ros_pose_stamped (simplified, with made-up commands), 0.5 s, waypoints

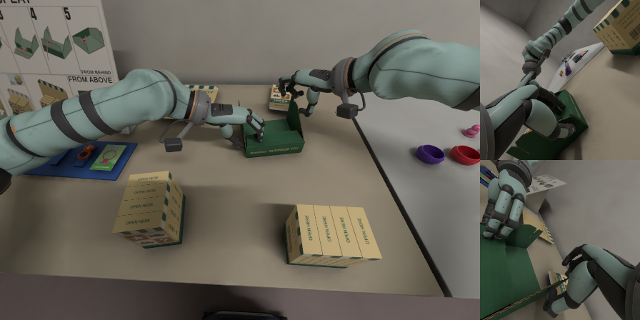R 666 -96 69, 23 25 -94, 65 68 34, 30, tips 13 10 91, 13 68 91, 6 37 63. L 569 2 42, 6 -40 -91, -15 90 -40, 28, tips 13 -18 105, 18 -61 106, 4 -58 105. Base. Head 3 29. Camera 297 4 327, 61 4 -79, 4 -100 -2
right_pose: {position: {x: 0.6661, y: -0.0963, z: 0.0694}, orientation: {x: 0.366, y: 0.914, z: 0.162, w: 0.062}}
right_gripper: {position: 0.0300}
right_thumb: {thumb_x: 0.0125, thumb_y: 0.0100, thumb_z: 0.0907}
right_index: {index_x: 0.0131, index_y: 0.0685, index_z: 0.0912}
right_middle: {middle_x: 0.0055, middle_y: 0.0366, middle_z: 0.0627}
left_pose: {position: {x: 0.5692, y: 0.0016, z: 0.0417}, orientation: {x: -0.082, y: 0.975, z: -0.206, w: 0.015}}
left_gripper: {position: 0.0285}
left_thumb: {thumb_x: 0.0131, thumb_y: -0.0183, thumb_z: 0.1047}
left_index: {index_x: 0.0177, index_y: -0.0606, index_z: 0.1057}
left_middle: {middle_x: 0.0037, middle_y: -0.0582, middle_z: 0.1051}
base: {forward: 0.0000, left: 0.0000, turn_left: 0.000}
head: {pan: 0.049, tilt: 0.498}

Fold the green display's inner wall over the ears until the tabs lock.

right_pose: {position: {x: 0.6668, y: -0.0963, z: 0.0685}, orientation: {x: 0.366, y: 0.914, z: 0.162, w: 0.061}}
right_gripper: {position: 0.0302}
right_thumb: {thumb_x: 0.0131, thumb_y: 0.0094, thumb_z: 0.0906}
right_index: {index_x: 0.0134, index_y: 0.0689, index_z: 0.0908}
right_middle: {middle_x: 0.0055, middle_y: 0.0367, middle_z: 0.0627}
left_pose: {position: {x: 0.5702, y: 0.0020, z: 0.0407}, orientation: {x: -0.082, y: 0.975, z: -0.207, w: 0.017}}
left_gripper: {position: 0.0304}
left_thumb: {thumb_x: 0.0132, thumb_y: -0.0182, thumb_z: 0.1051}
left_index: {index_x: 0.0177, index_y: -0.0608, index_z: 0.1057}
left_middle: {middle_x: 0.0026, middle_y: -0.0617, middle_z: 0.1061}
base: {forward: -0.0001, left: -0.0002, turn_left: 0.000}
